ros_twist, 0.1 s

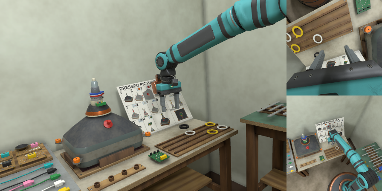R 640 134 157, 0 0 -100, 0 100 0, 65. Camera -206 680 433, 88 -43 -20, -45 -89 -10

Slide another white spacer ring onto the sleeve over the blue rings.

twist: {linear: {x: -0.042, y: -0.168, z: -0.157}, angular: {x: -0.02, y: -0.03, z: 0.21}}
gripper: {position: 0.065}
